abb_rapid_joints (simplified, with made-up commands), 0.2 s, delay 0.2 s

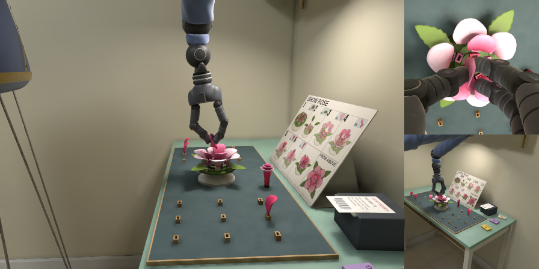R joints 103 22 -128 109 -57 -7 -159, 721 -94 954, 14 -5 -99, 88 -46 15, 3, tips 0 -13 176, 15 10 178, -15 14 177. Torso joints 855. Base. Camera 435 -926 1174, 28 93 -23, 96 -29 -2
MoveAbsJ [103.0,21.7,-128.4,109.0,-56.7,-7.4,-158.9], v10, fine, tool0;
g_MoveTo 2.7;
Set_thumb [0.0,-13.4,175.7];
Set_index [15.2,9.9,177.6];
Set_middle [-15.2,13.8,177.5];
Set_torso [854.9];
Set_base [0.0,0.0,0.0];

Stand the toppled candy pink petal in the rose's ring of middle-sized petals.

MoveAbsJ [104.5,25.5,-126.1,109.8,-60.4,-0.9,-148.2], v150, fine, tool0;
g_MoveTo 0.0;
Set_thumb [0.0,-8.4,173.8];
Set_index [15.2,5.3,175.7];
Set_middle [-15.2,10.0,176.0];
